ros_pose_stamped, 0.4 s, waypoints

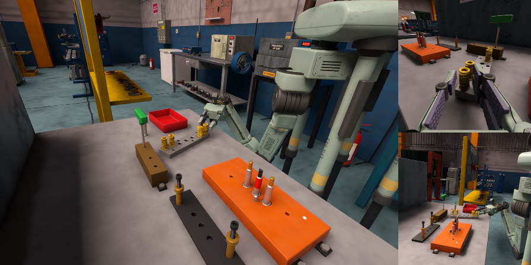R 531 44 47, 22 96 -14, 97 -23 0, 30. Base. Camera 497 738 364, 8 -89 -45, -99 -10 3
pose: {position: {x: 0.5315, y: 0.0439, z: 0.0472}, orientation: {x: -0.592, y: -0.469, z: -0.512, w: 0.409}}
gripper: {position: 0.0302}
base: {forward: 0.0000, left: 0.0000, turn_left: 0.000}

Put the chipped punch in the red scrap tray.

pose: {position: {x: 0.5315, y: 0.0439, z: 0.0507}, orientation: {x: -0.592, y: -0.469, z: -0.512, w: 0.409}}
gripper: {position: 0.0322}
base: {forward: 0.0000, left: -0.0001, turn_left: 0.000}
